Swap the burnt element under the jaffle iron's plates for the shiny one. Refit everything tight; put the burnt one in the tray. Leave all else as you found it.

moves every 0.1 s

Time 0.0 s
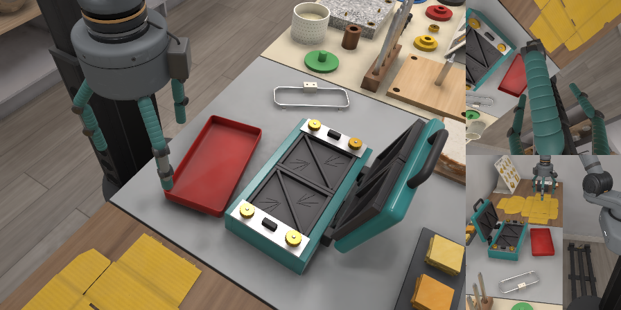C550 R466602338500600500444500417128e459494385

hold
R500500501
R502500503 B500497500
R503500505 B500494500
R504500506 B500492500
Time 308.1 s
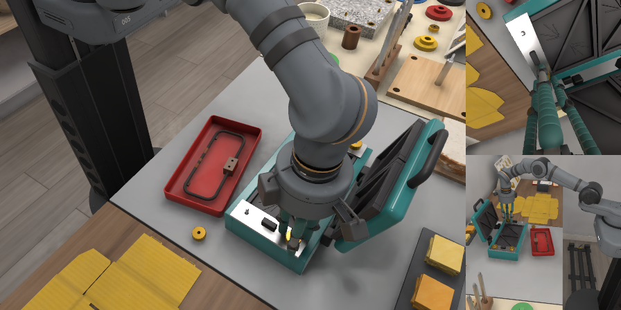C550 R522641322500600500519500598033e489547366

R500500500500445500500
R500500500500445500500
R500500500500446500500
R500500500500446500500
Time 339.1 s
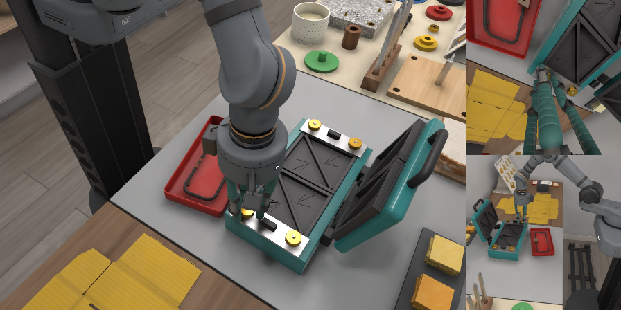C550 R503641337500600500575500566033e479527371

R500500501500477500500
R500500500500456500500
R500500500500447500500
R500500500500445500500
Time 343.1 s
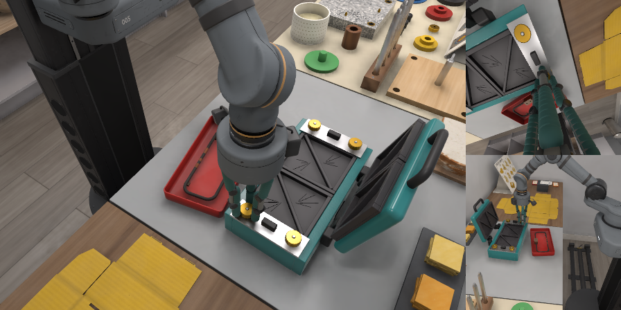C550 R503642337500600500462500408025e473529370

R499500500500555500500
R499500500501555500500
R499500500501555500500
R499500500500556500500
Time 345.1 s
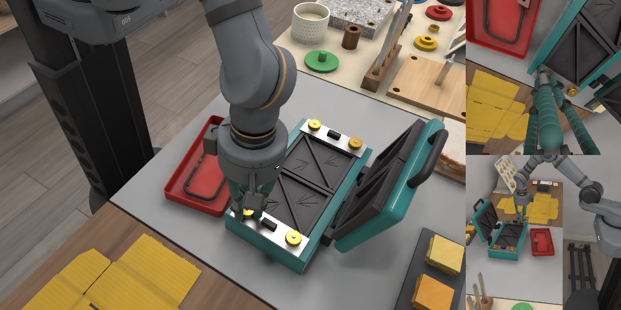C550 R503642337500600500575500566025e479526371

R499500501500500500510
R499500501500500500508
hold
hold
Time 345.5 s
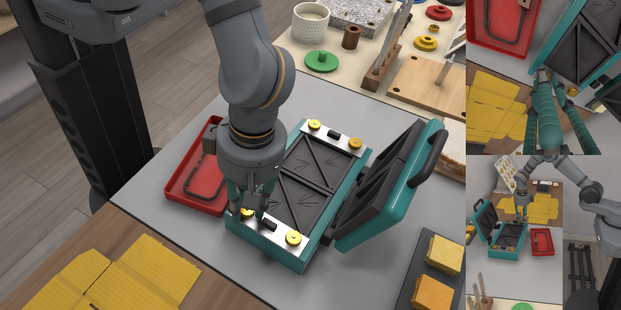C550 R502642337500600500576500565033e479526371

R501500500500487500500
R501500500500465500500
R500500500500450500500
R500500500500445500500
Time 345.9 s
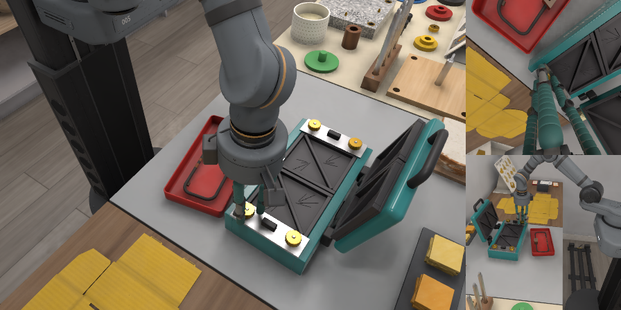C550 R503642337500600500540500592033e478527371

R500500500500445500500
R500500500500445500500
R500500499500445499500
R500500500501445499500
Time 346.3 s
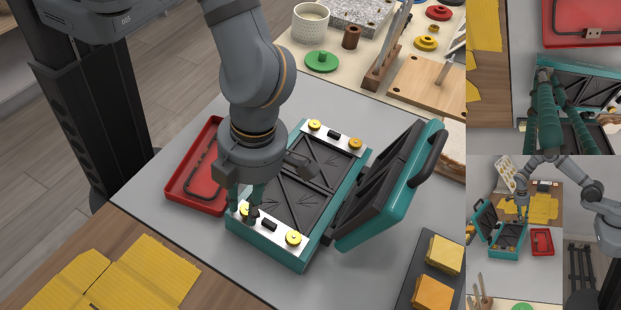C550 R503642337500600500459500591033e477527370

R500500500500445500500
R500500500500445500500e494503498
R500500500500445500500
R499500500500445500500
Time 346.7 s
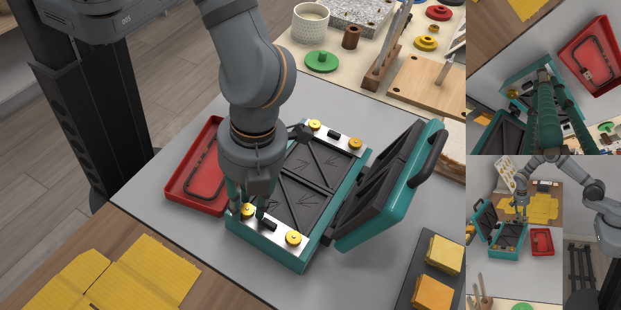C550 R503642337500600500405500532033e475528370

R500500500500445500500
R501500500500445500500
R500500500501445500500
R500500500501445500500
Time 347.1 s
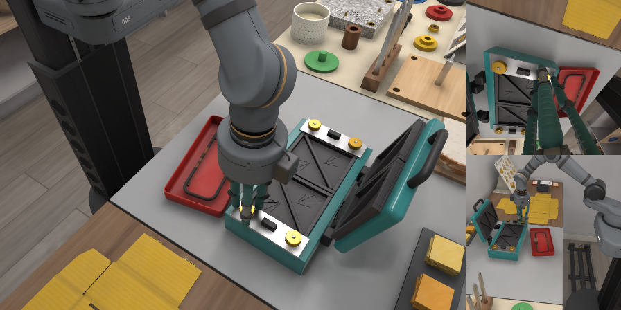C550 R503642337500600500412500452033e474528370

R500500500500445500500
R500500500500445500500
R500500500500445500500
R499500500500446500500
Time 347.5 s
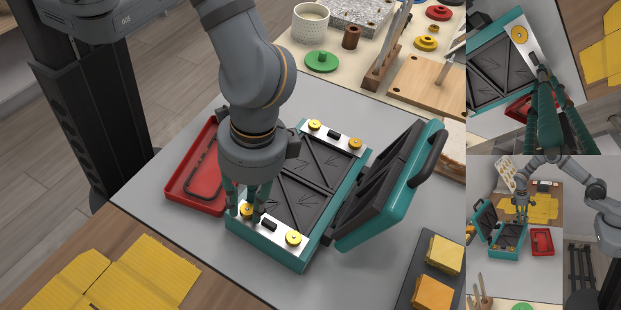C550 R503642337500600500476500403033e473529369

R500500500500445499500
R500500500500445500500
R500500500500445500500
R501500500500445500500
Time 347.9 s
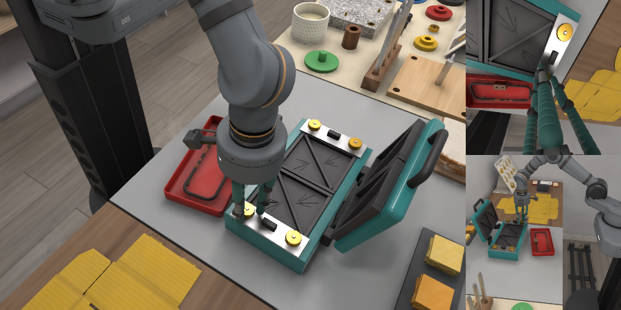C550 R503642337500600500555500417033e472529370

R500500500500457500486
R500500500500479500500
hold
hold
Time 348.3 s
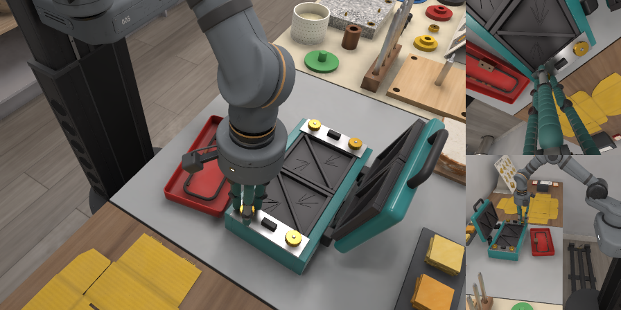C550 R503642337500600500583500445027e472530369

hold
hold
hold
R499500501500500500490
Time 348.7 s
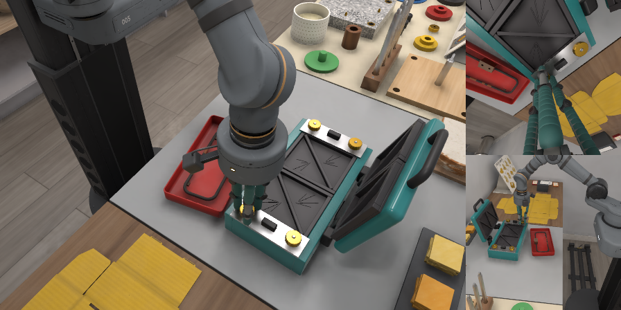C550 R503642337500600500583500444025e472530369

R499500501500513500500
R499500501500535500500e499502500
R499500501501550500500
R499500501501555500500
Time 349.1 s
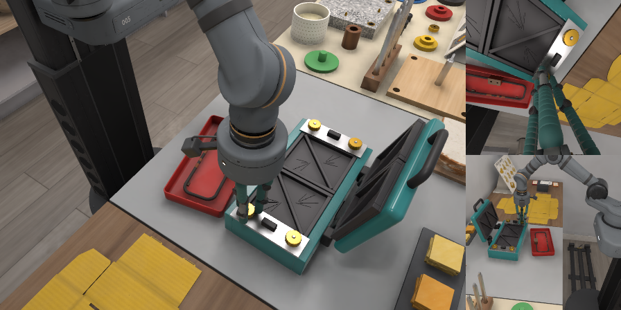C550 R503642337500600500552499415025e472530370

R499500501501556500500
R499500501501555500500
R499500501501556500500
R499500501501556500500
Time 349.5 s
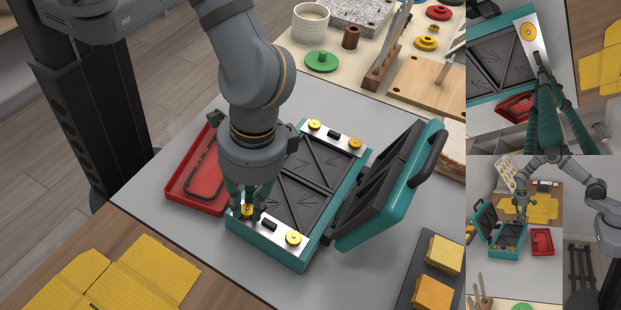C550 R503642337500600499472499404025e473529370

R499500501501556500500
R499500501501556500500
R499500501501556500500
R499500501501555500500
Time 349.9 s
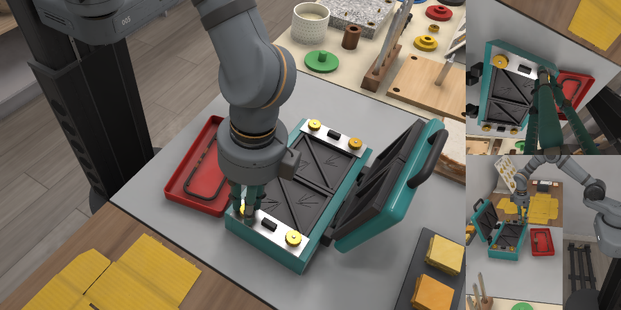C550 R503642337500600499410500456025e474528370

R499500501501555500500
R500500501501556500500
R500500501500555500500e499500500
R500500501500555500500
